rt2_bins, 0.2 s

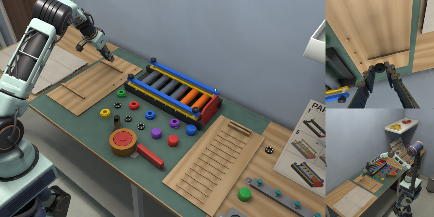R 681 257 113, 44 1 -90, -2 100 0, 28. Base. Camera -102 -668 924, 57 42 -70, 61 -79 2

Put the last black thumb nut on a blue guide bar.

0 141 94 138 129 129 139 255 128 128 128
